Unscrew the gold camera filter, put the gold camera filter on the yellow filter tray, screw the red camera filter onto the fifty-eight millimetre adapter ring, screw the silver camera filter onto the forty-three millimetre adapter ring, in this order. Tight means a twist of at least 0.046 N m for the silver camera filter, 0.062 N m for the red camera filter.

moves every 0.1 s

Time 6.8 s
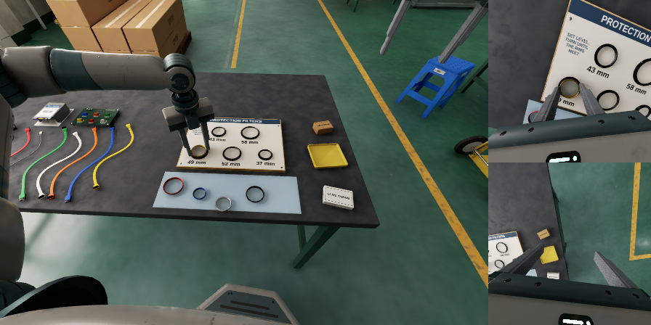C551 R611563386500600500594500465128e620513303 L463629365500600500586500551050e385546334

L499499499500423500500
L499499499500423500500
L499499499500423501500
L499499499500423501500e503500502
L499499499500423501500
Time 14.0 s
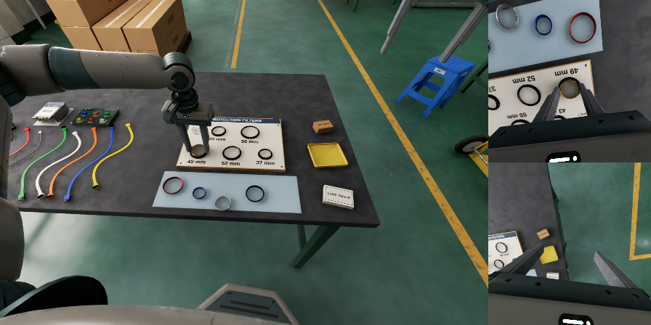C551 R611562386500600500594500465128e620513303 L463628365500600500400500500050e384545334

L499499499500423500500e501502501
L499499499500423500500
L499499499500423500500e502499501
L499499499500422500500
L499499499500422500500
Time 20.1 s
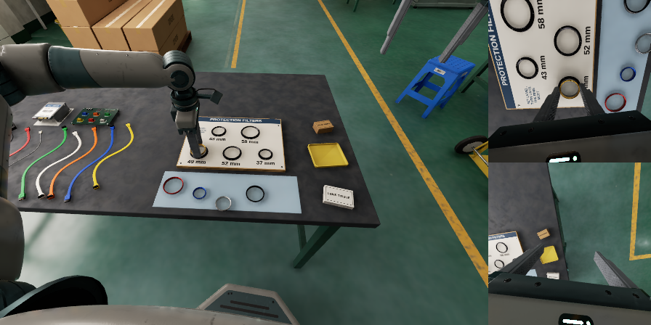C551 R611563386500600500594500465128e620513303 L463628365500600500505500400050e385545334

hold
hold
L500496499
L502493499
L511485499500501500500
L523478498500502500500
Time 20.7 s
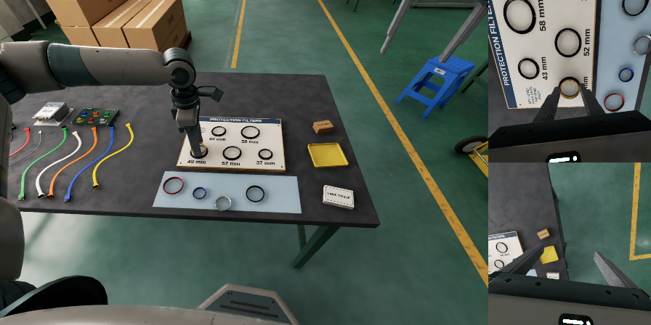C551 R611563386500600500594500465128e620513303 L464625365500600500505500400050e385544334

L540474498500505500500
L554475498500507500500
L565479497500509500500e557487526
L570483498501509500500
L573487497501509499500
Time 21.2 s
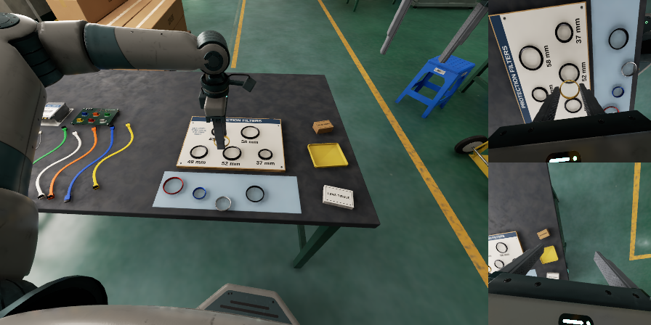C551 R611563386500600500594500465128e620513303 L483617364499600500497500400050e402539342

L573490497501508499500
L573493497500507499500
L573495497500506499500
L574497497e573501511
L574498497501503499500e573501507
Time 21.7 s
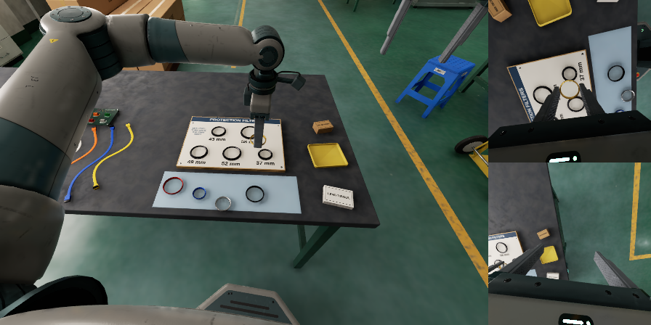C552 R611563386500600500594500465128e620513303 L512615363500600499487499401050e429539349

L573499497e573501503
L573501497
L573503497501500499500
L573505497
L572508497
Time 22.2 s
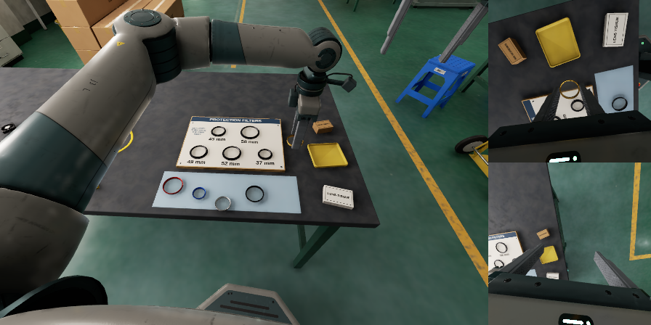C551 R611563386500600500594500465128e620513303 L541616362500600499486499401050e457540348

L570511498501502499500e575514484
L566514498501504499500e571514480
L559516498501505499500
L546519498501504499500
L532519499501504499500
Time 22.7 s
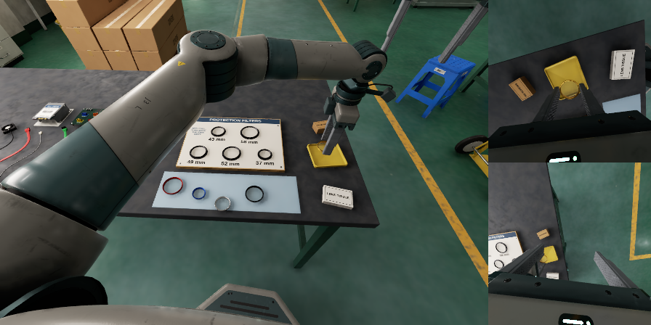C551 R611563386500600500594500465128e620513303 L566622361500600499482499402050e484546341

L517515500
L507510500
L502505499
hold
hold
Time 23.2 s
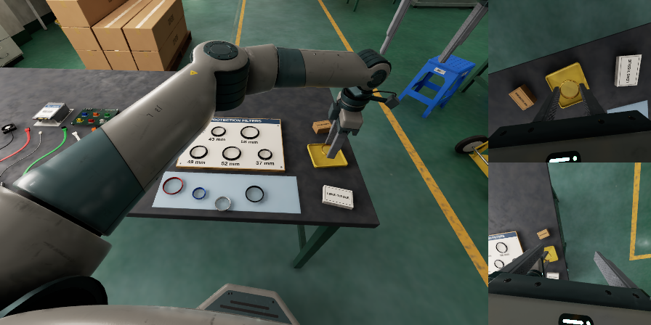C551 R611563386500600500594500465128e620513303 L571626361500600500480500402050e489549338

hold
L499500499
L498502500
L498507500
L498511500
L498513500
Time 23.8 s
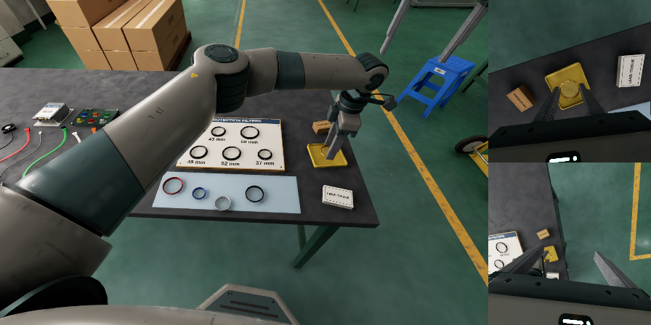C551 R611563386500600500594500465128e620513303 L571628361500600500480500402050e489550338

L499513500
L499509500
L499505500
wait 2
L498500499
hold
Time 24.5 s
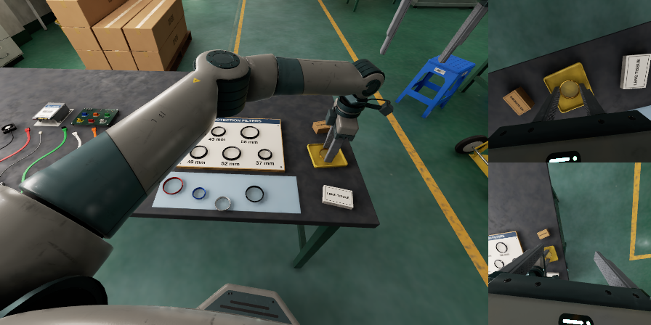C551 R611563386500600500594500465128e620513303 L571632362500600500480500402050e489553338

hold
L499500499500500500510
L499500499500500500508
hold
hold
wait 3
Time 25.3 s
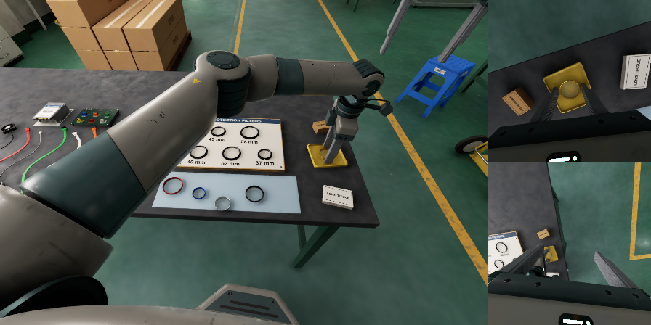C551 R611563386500600500594500465128e620513303 L571632362500600500480500402058e489553338

hold
L498498499
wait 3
L498496499
L496492498
L488483496
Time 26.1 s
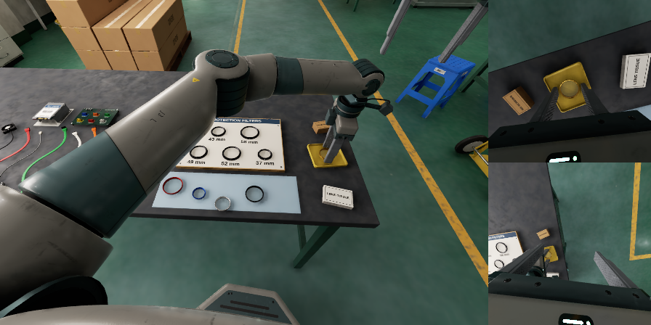C551 R611563386500600500594500465128e619513303 L570631362500600500480500402058e488553338

Re496502504 L477475493500501500518e476482511
L460470490
L445471486
L433475483
L427479481499501500500e428481517
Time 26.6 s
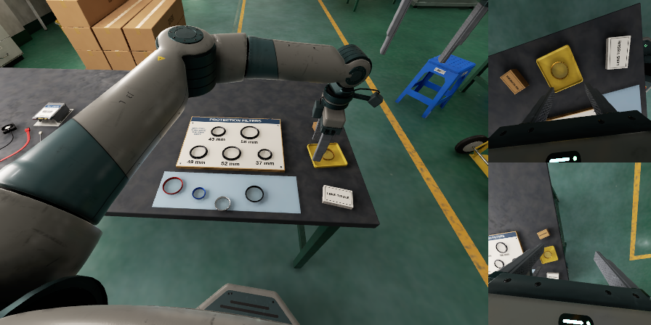C551 R611563386500600500594500465128e619513303 L558623359501600501479501402076e471544345

L425483480499504501500e427484513
L424487480499506501500
L423490479499507501500
L423493479499506501500
L422494480499505501500
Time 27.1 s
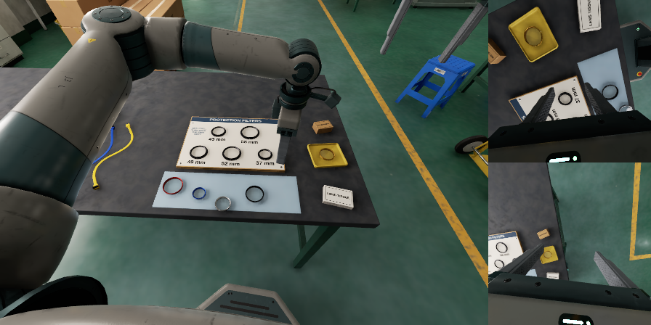C551 R611563386500600500594500465128e620513303 L527617351501600501472501404076e442539349

L422496480499504501500e426495493
L422497480
L423499479
L423500479499500501500
L423502479499498501500
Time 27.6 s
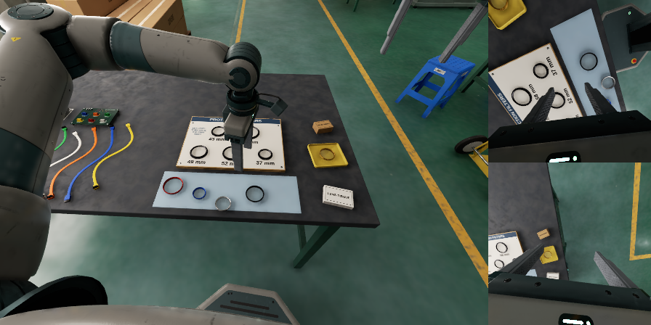C551 R611563386500600500594500465128e620513303 L500616345501600501469501405076e412537345

L423503480499497500500
L423505480499495500500e425505466
L424507480
L425509480
L430512480
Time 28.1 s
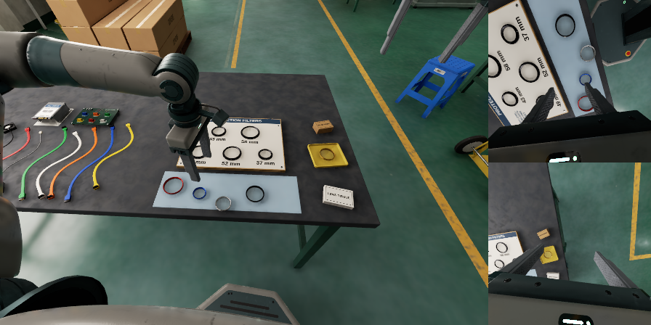C551 R611563386500600500594500465128e620513303 L468618338501600500474501404076e383540332

L437514482
L450516486
L463516489
L478514494
L489509496
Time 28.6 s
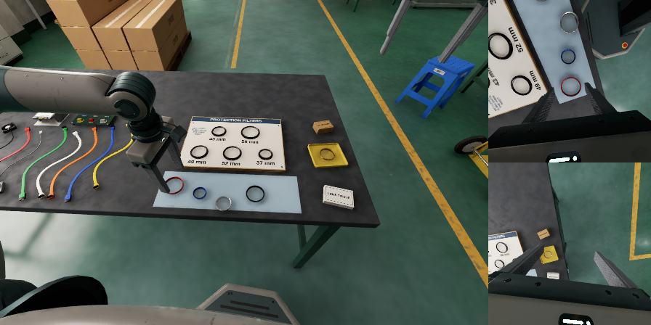C551 R611563387500600500594500465128e620513304 L448624333501600500474500404076e365545319

L496505498
hold
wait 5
L501500499
hold
hold
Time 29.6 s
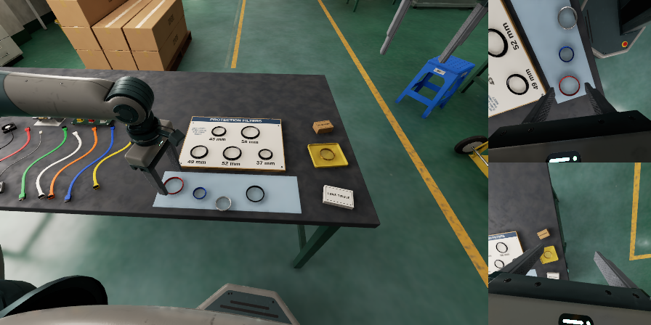C551 R611563387500600500594500465128e620513303 L447626333500600500474500404076e364546318

L501501499500501500496
L501503500
L500508500500500500497
L500513500
L500515500e503505503
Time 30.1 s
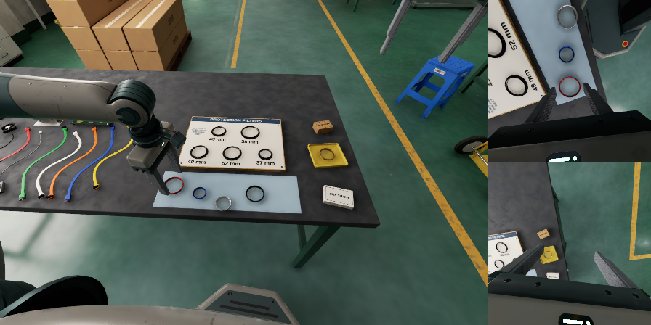C551 R611563387500600500594500465128e620513303 L448628333500600499473500404069e365547318

L500514499
L500511499
L500507499
hold
hold
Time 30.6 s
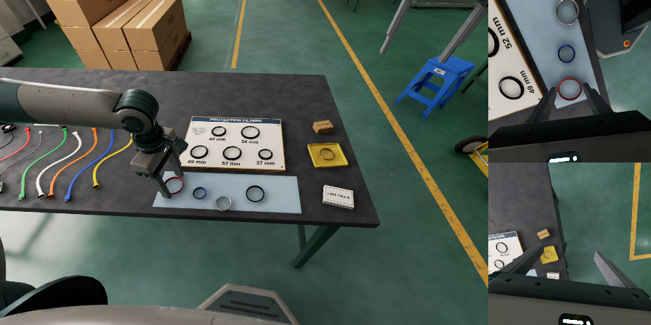C551 R611563387500600500594500465128e620513303 L448632333500600499474500404069e365548319

hold
L500499499501500500496
hold
L500499499500500500496
hold
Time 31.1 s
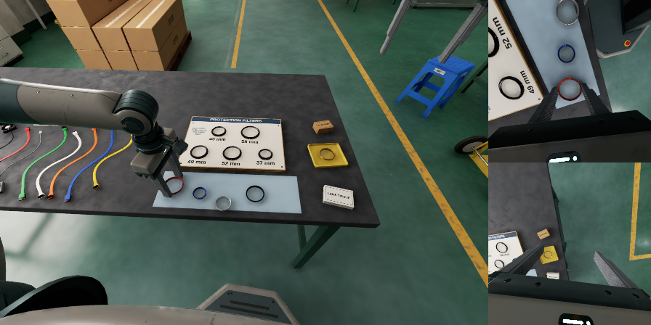C551 R611563387500600500594500465128e620513303 L448632333500600500474500404061e365549319

L500499500500500500496
hold
L500499499500500500496
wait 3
L501497499
L502492500
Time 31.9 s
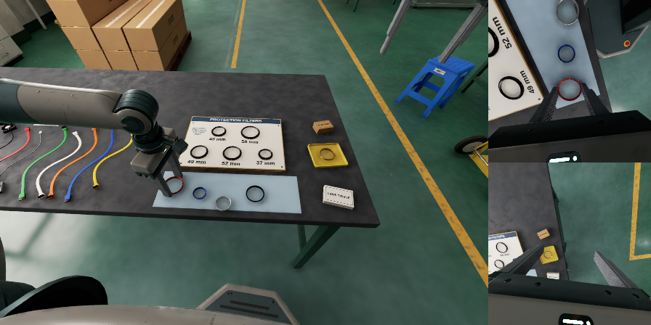C551 R611563387500600500594500465128e620513303 L447632333500600500474500404059e365549319

L506482504
L512472510500499500500
L523466521500497501500
L534465531500494501500
L543470539500493500500
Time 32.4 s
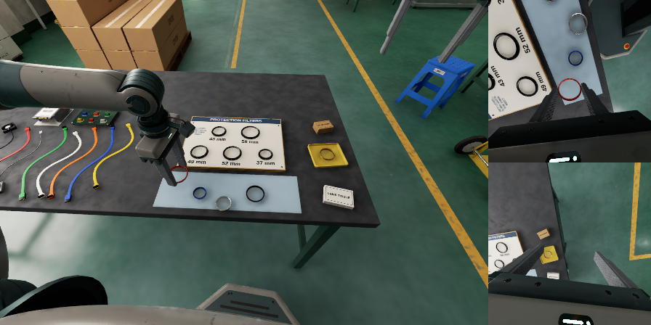C551 R611563387500600500594500465128e620513304 L453623338500600499476499403059e371544324

L548475544501492500500e549483536
L550481546501492500500e551487535
L551485547501491500500e556488534
L552489548501491500500
L553493548501491499500
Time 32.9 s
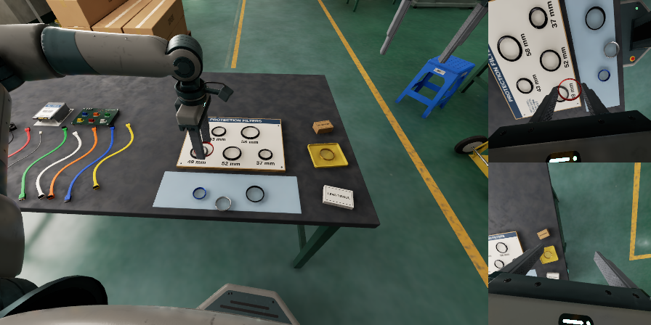C551 R611563387500600500594500465128e620513303 L473616356499600499487499401059e391538337

L553497549501491499500
L553500549501491499500
L552503548501491500500
L551507547502491500500
L548511544502491500500e559510515
